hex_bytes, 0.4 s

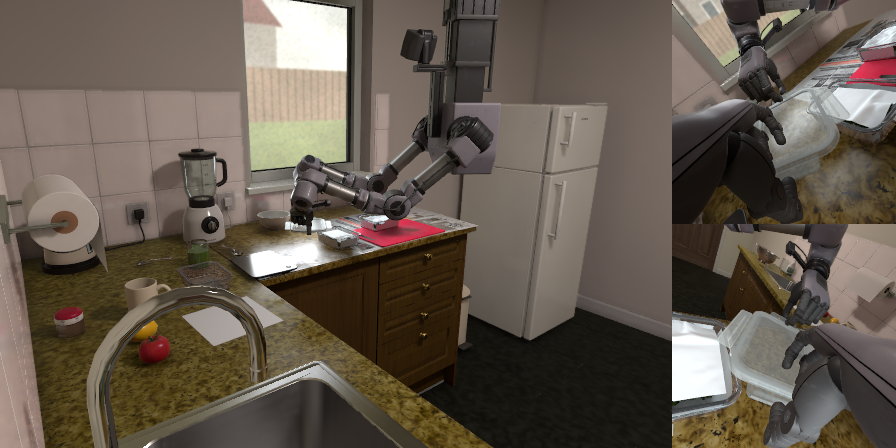R -121 471 1761, 9 97 -21, -9 -21 -97, 26, tips 16 18 108, 23 74 109, 5 43 75, -11 40 66, -27 38 59. L -106 471 1588, 5 97 23, 25 21 -95, 24, tips 15 -20 108, 23 -74 109, 5 -44 74, -11 -40 66, -27 -38 60. Base. Camera 570, 0 27 96, 100 0 0

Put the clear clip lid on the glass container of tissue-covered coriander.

800800800800800800E26800800800800800800800800800800800800800800800800800800800800800E5480D7FE7FF80080080080080080080080080080080080070929AA53
